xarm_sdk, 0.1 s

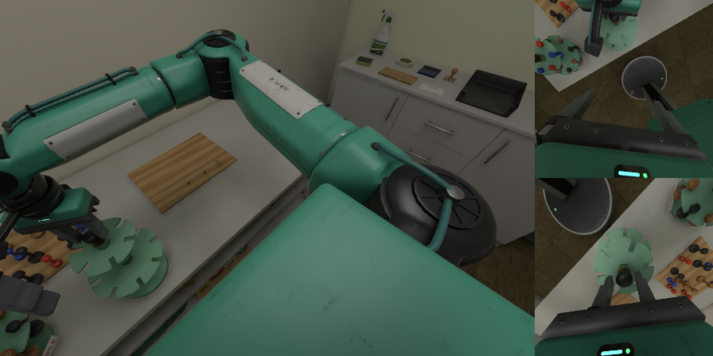R 506 65 259, 0 0 -100, 53 85 0, 39. L 336 124 430, 0 0 -100, -61 -79 0, 110. Base. Camera 109 -53 683, 44 -45 -78, -71 -70 0
right.set_servo_cartesian([505.5, 65.1, 258.8, 179.8, -0.1, 148.0])
right.set_gripper_position(305)
left.set_servo_cartesian([336.1, 123.8, 430.1, 179.8, -0.2, -37.7])
left.set_gripper_position(850)
base.move(0.0, 0.0, 0.0)

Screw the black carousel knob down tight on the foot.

right.set_servo_cartesian([505.7, 65.7, 258.4, 179.9, 0.1, 172.7])
left.set_servo_cartesian([336.4, 123.7, 430.0, 179.9, -0.1, -37.7])
base.move(0.0, -0.1, 0.0)
